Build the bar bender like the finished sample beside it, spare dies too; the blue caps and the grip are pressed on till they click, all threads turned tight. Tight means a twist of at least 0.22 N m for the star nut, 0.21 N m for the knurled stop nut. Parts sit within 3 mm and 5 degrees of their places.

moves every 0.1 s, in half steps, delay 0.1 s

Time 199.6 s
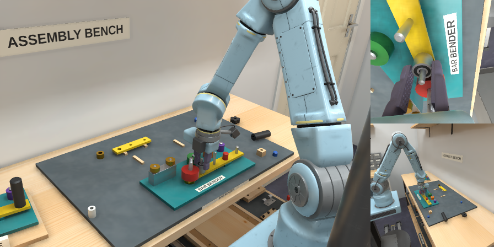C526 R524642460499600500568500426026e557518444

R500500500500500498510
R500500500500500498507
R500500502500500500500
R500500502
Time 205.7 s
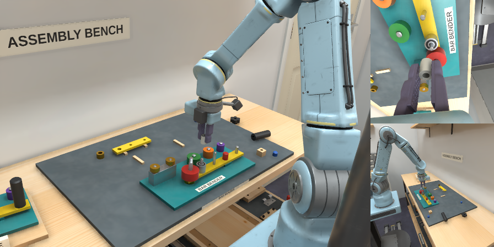C526 R526623465500600500567500426016e568510431

R523538516
R505528503
R500516500
R500506500
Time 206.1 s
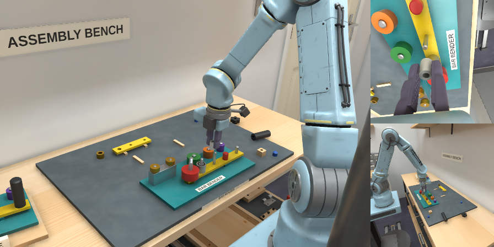C526 R531629468500600500567500426016e569513437

hold
hold
hold
R510502509
R518506517
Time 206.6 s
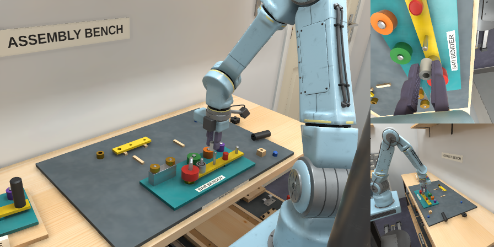C526 R530630468500600500567500426016e569513438

R515514514
R505522503
R500526500
R500530500
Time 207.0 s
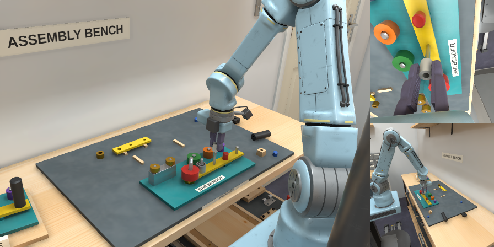C526 R533633471500600500567500426016e570515441

R500540500
R500548502
R500538502
R500522500
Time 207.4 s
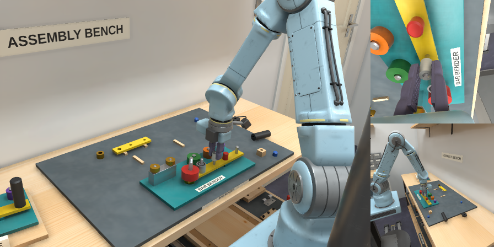C526 R533641471500600499567500426016e566519447

R500510500
hold
hold
R500502500500500500510
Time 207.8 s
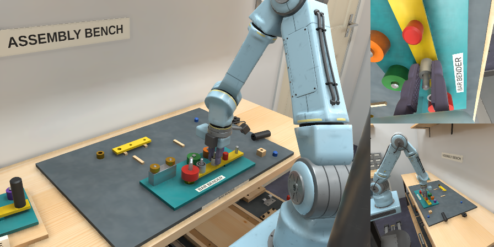C526 R533644471500600500567500426016e564520449

R500502500500500500508
hold
hold
hold
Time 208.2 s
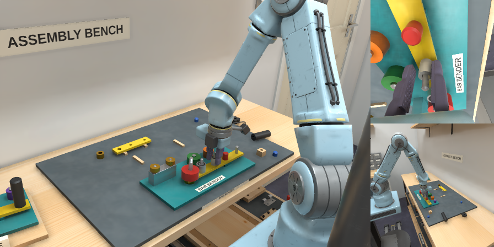C526 R533644471500600500567500426024e564521449

R500498500
R502488499
R502470499
R498452500
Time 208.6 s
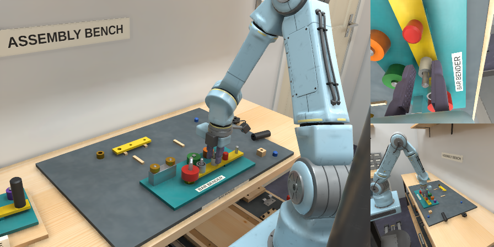C526 R533643471500600500567500426024e565520448

R491440504
R471448515498500500516
R442470535
R419496550500500500500
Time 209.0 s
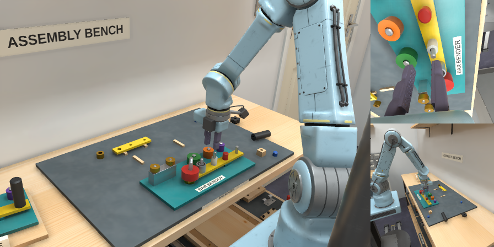C526 R529631473500600499567500426028e569515442

R410510553
R410518551
R412522552
R414524552
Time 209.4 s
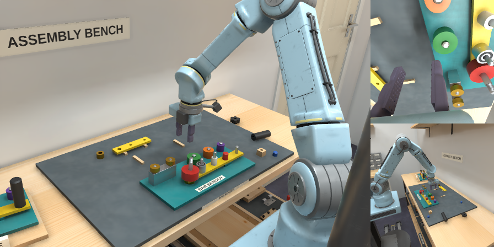C526 R510634485500600499567499426040e559523451

R412524552
R412522552
R414522552
R420520548
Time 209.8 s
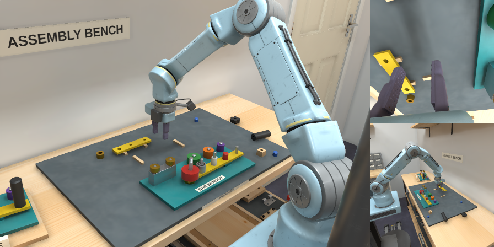C526 R491639496501600500567499426040e547535461

R428518541
R446514532
R468510521
R485504511
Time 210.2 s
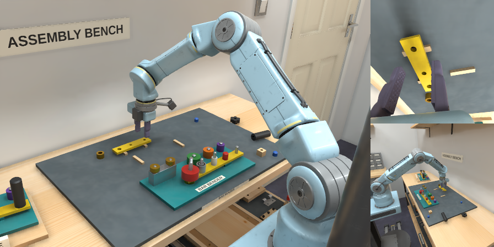C526 R477643504501600500567499426040e536547466

hold
hold
hold
hold
R489508487500498502500
